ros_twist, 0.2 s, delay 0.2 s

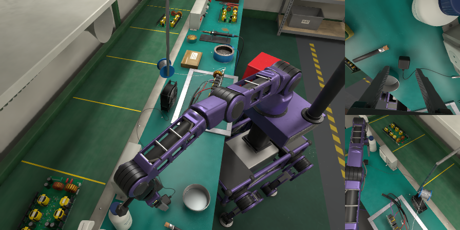R 646 124 103, -28 -3 -96, 11 -99 0, 60. Camera 749 384 840, -33 -57 -75, -87 50 1

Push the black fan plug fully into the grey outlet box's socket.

twist: {linear: {x: -0.048, y: -0.014, z: -0.122}, angular: {x: 0.00, y: 0.00, z: 0.00}}
gripper: {position: 0.056}
